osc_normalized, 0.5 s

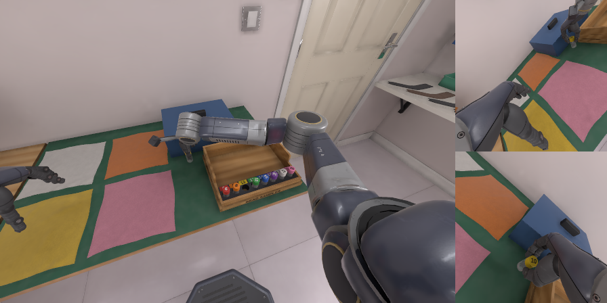R 591 -12 68, 0 0 -100, 100 7 0, 19, tips 15 29 124, 24 63 125, 6 63 125, -10 41 61, -21 40 55. L 420 340 193, 0 -1 -100, -96 29 0, 96, tips 15 12 123, 21 -106 124, 4 -106 125, -13 -107 122, -28 -104 102. Base. Camera 110 -23 554, 66 -21 -72, -31 -95 0

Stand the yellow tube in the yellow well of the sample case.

[-0.099, -0.081, 0.410, 0.000, 0.000, 0.000, 0.91, 0.000, 0.000, 0.000, 0.000, 0.000, 0.000, 0.000, 0.000, 0.000, 0.000, 0.000, 0.000, 0.000, 0.000, 0.000, 0.001, 0.002, -0.001, 0.000, 0.000, 0.000, -1.00, 0.000, 0.000, 0.000, 0.000, 0.000, 0.000, 0.000, 0.000, 0.000, 0.000, 0.000, 0.000, 0.000, 0.000, 0.000, 0.000, 0.000, 0.000]
